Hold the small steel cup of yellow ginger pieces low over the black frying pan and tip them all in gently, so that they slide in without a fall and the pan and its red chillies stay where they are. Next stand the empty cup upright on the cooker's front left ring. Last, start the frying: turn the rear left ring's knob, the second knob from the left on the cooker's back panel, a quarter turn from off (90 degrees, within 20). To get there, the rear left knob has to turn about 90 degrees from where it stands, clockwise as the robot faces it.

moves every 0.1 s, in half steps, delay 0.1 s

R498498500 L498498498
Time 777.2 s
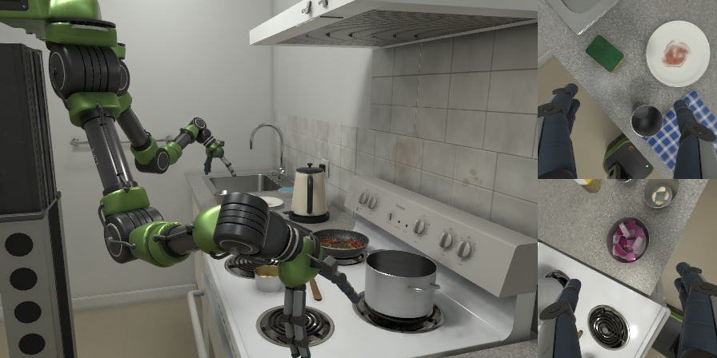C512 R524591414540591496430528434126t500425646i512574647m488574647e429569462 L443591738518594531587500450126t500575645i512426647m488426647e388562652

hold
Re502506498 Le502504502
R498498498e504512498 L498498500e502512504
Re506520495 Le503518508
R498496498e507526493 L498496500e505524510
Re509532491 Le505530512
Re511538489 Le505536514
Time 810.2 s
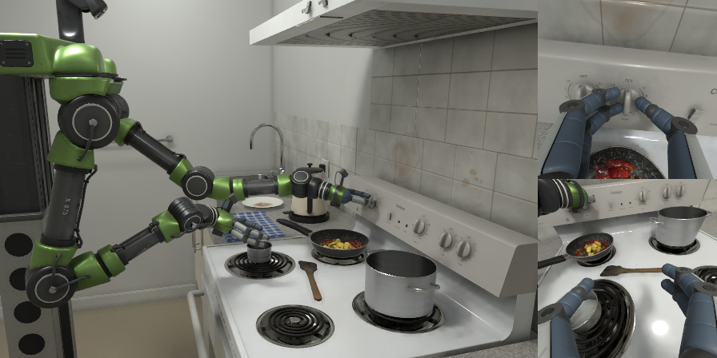C512 R493598545592538512513500401093t500444645i512555647m488555646e373603479 L584588599593525527528500404017t500519645i512482647m488488646e440573600

hold
hold
Lm500516493
L502500500
hold
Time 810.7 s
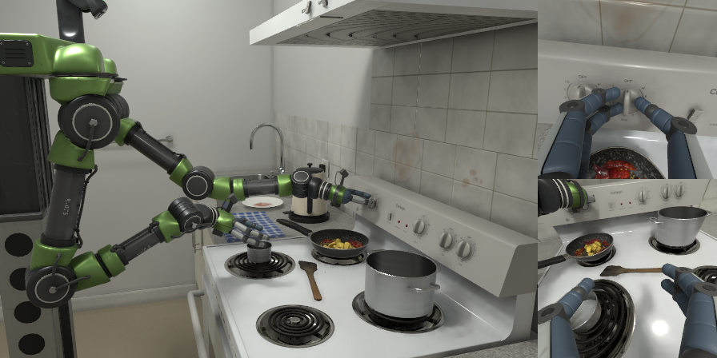C512 R493598545592538512513500401093t500444645i512554647m488555646e373603479 L584588599593525527528500404016t500518645i512482647m488489646e441573600

hold
hold
hold
L502500500502502502500
L502500500508502503500
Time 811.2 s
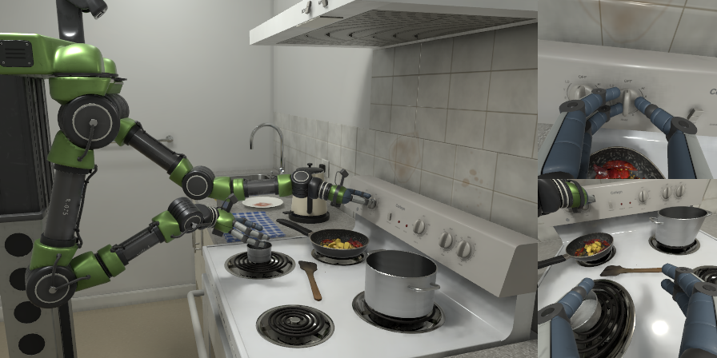C512 R493598545592538512513500401093t500444645i512554647m488555646e373603479 L584588599593525527528501404016t500518645i512482647m488489645e441573600

L502500502516504504500
L502500502527508508500
L502502502535510511500
L500502502541512512500
L500502502544512514500
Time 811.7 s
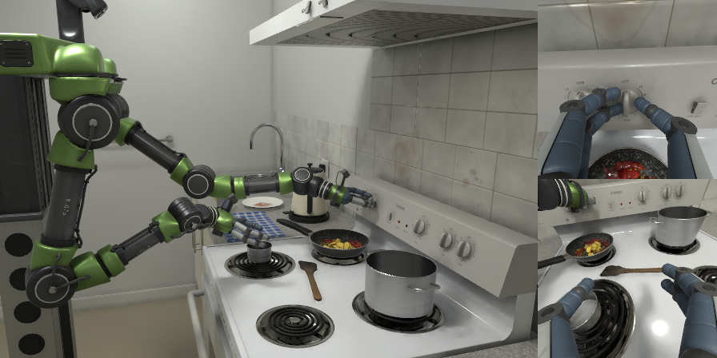C512 R493598545592538512513500401093t500444645i512554647m488555646e373603479 L584588599593525527523518404016t500518645i512482647m488489645e442571600

L500500502546512514500
L500500504547512514500
L500500504547512514500
R498498500 L500500504547512514500
L500500504547512514500
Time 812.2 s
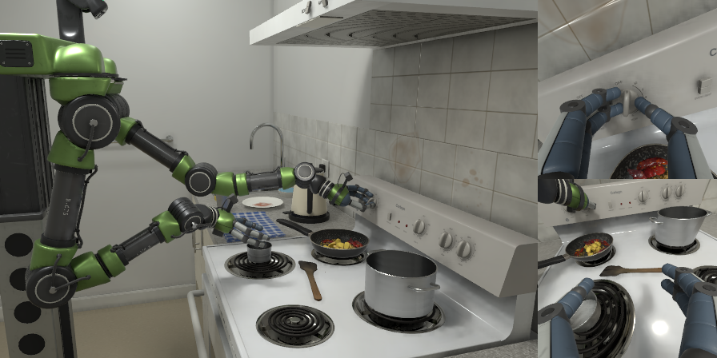C512 R493598545592538512513500401093t500444645i512554647m488555646e373603479 L584588598593525526512548413016t500519645i512483647m488489645e443569599

L501498506547512514500
L501498506547512514500
L501498506547512514500
L501498506547512514500
L501496508547510514500
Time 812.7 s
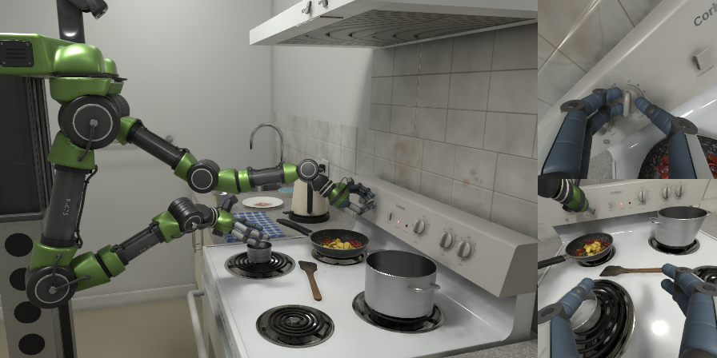C512 R493598545592538512513500401093t500444645i512554647m488555646e373603479 L584589598593525526499573432016t500519645i512483646m488490645e446566598

L501496508547510512500
L501496508547510512500
L501496508547512512500
L501494510547512512500
R498500502 L501494510547512512500
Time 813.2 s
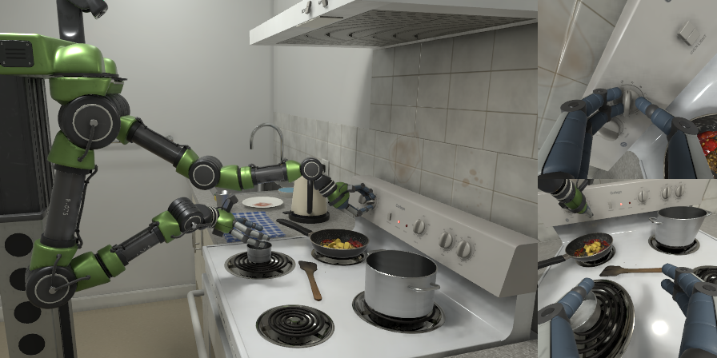C512 R493598545592538512513500401093t500444645i512555647m488555646e373603479 L584589598593526526487590457016t500520645i512484646m488490645e448562596

L501494510549510511500
L501492510549510511500
L501492510547510512500
L501492510545510510500
L501490512539510508500
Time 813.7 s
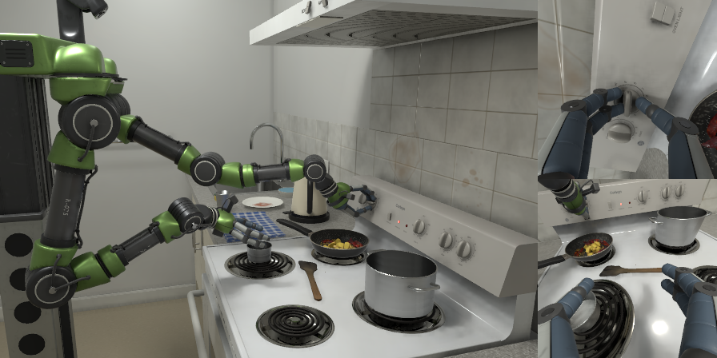C512 R493599545592538512513500401093t500444645i512554647m488555646e373603479 L584589598593526526476596488016t500520645i512484646m488491645e450559593

L501490512533506507500
L501490512522504504500
hold
hold
hold
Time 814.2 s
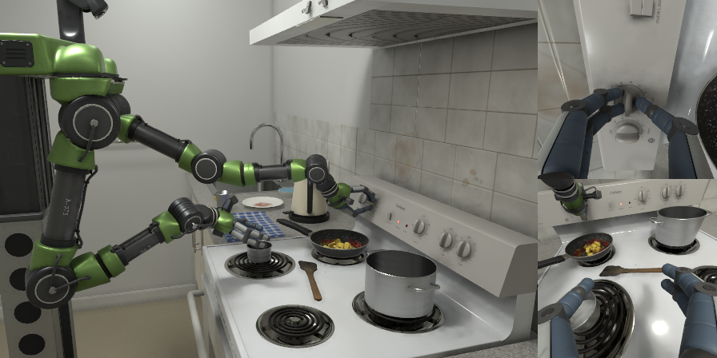C512 R493599545592538512513500401093t500444645i512554647m488555646e373603479 L584590598593527526472596502016t500520645i512484646m488491645e451557591

hold
hold
hold
hold
hold
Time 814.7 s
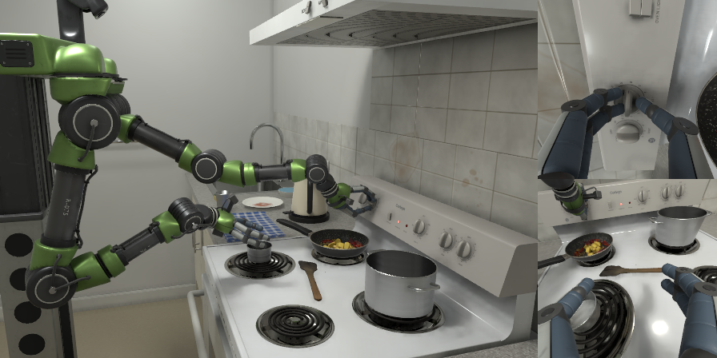C512 R493599545592538512513500401093t500444645i512554647m488555646e373603479 L584590598593527526472596503016t500520645i512484646m488491645e451557591

L499488510t500480492i500512495m500510496
L495488511t500496498i500497499m500494501
L493486509t500514500i500481500m500480502
L489486509t500521500i500479501m500473502
L484488502t500523500i500477501m500472502
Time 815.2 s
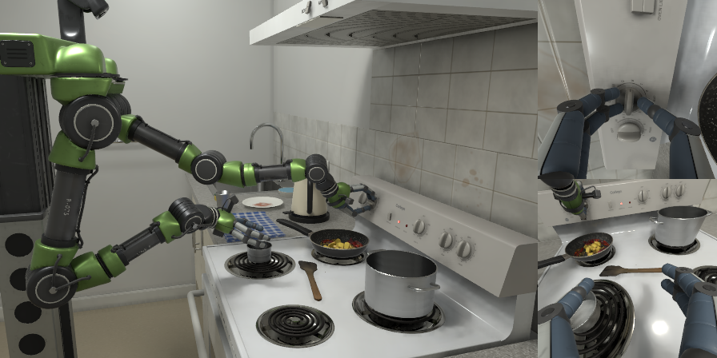C512 R493599545592538512513500401093t500444645i512554647m488555646e373603479 L583588599593526527473596503038t500530645i512472646m488478646e450558592

L476492496t500513500i500487500m500478500
R498498500 L459488492498498498500t500504500m500489500
L439482490494498497500m500496500
L411476494483496494500
L388470501475492492500m500501500
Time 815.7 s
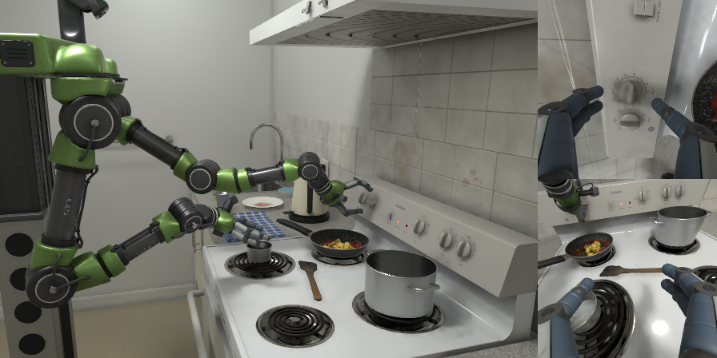C512 R493599545592538512513500401093t500444645i512555647m488555646e373603479 L575586597593525527474597500066t500542645i512460646m488459647e443569592

L368466506465490489500
L358464509459488488500
R498498500 L356464510456488486500
L364466509459490488500
L388472507465490489500
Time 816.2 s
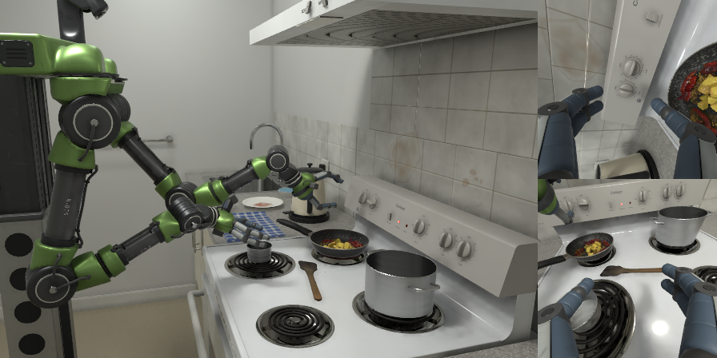C512 R493598545592538512513500401093t500444645i512555647m488555646e373603479 L550580598593525527482595474066t500542645i512459646m488459647e424588595

L416478506475492492500
R498500500 L448486505484496496500
hold
hold
hold
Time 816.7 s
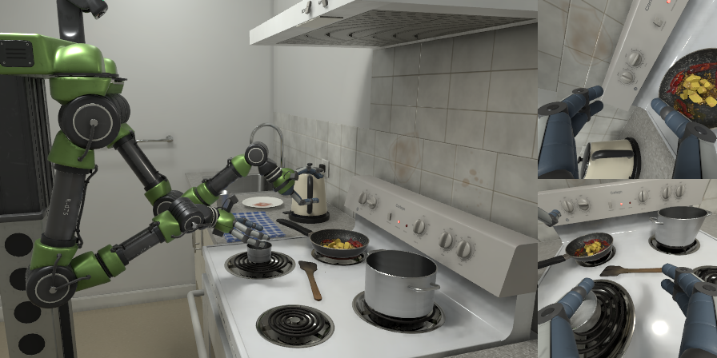C512 R493598545592538512513500401093t500444645i512554647m488555646e373603479 L539577599593525526486591462066t500542645i512459646m488459647e417593596

hold
hold
hold
hold
hold
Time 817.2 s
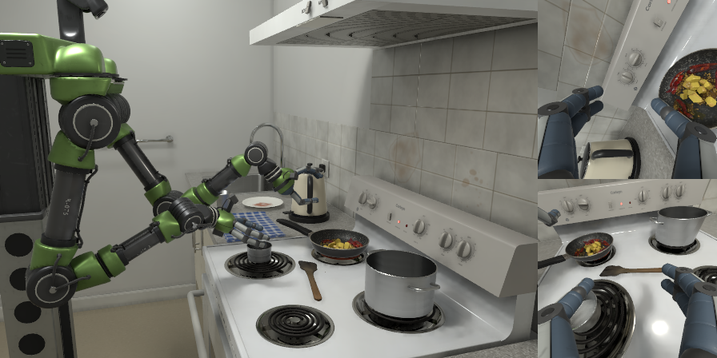C512 R493599545592538512513500401093t500444645i512554647m488555646e373603479 L539577599593525526486591462066t500542645i512459646m488459647e417593596

hold
hold
hold
hold
hold
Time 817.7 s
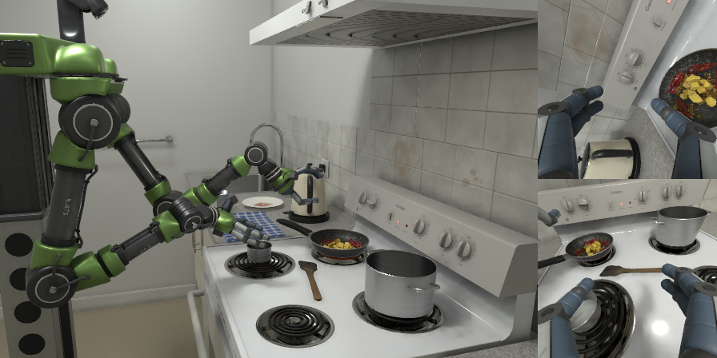C512 R493599545592538512513500401093t500444645i512554647m488555646e373603479 L539577599593525526486591462066t500542645i512459646m488459647e417593596

done
